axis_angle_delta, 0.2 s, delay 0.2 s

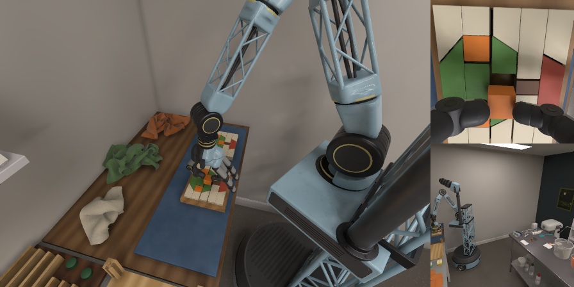R 398 284 77, -3 -2 -100, -83 -56 3, 21, tips 0 -24 158, 30 106 171, 0 20 160, -30 106 171. Camera 16 606 687, 56 -51 -65, -66 -75 3

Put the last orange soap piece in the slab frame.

position: 0.1 -0.8 -0.2; rotation: -0.96 -0.01 0.27 0.5; gripper: 0.7; thumb: 0.0 0.2 -0.1; index: 0.0 0.0 0.0; middle: 0.0 -0.4 -0.1; ring: 0.0 0.0 -0.1
